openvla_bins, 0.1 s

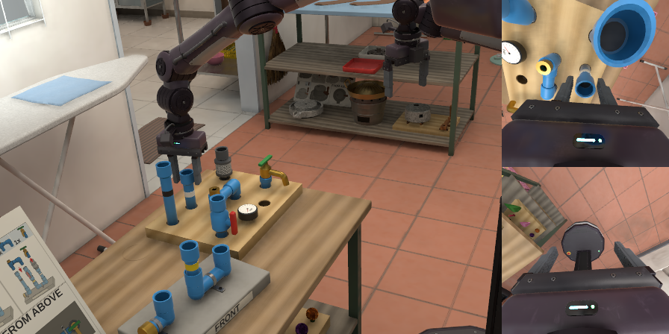R 414 -214 1612, 9 89 45, 86 -30 42, 110. L -156 28 1479, 8 89 46, -95 -7 31, 46. Base. Camera 1588, -8 -89 -45

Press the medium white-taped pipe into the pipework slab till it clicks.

128 128 128 128 128 128 255 128 128 128 128 128 128 32 128 128 128
